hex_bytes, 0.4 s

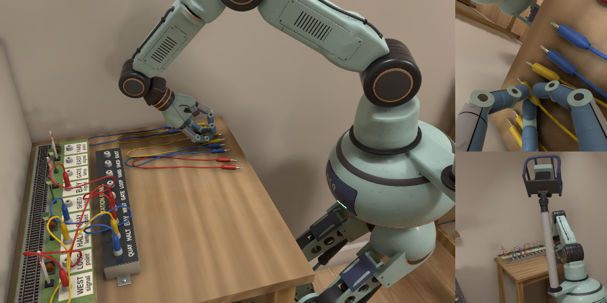R -49 598 995, 68 71 17, -69 70 -17, 8, tips 0 -12 146, 11 4 144, -12 4 144. Base. Camera 612, 0 55 83, 100 0 0

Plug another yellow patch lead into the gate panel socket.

8067EE80074D7F5807FFF80081B7F67DA7FD7E681D7EF7E7800800800
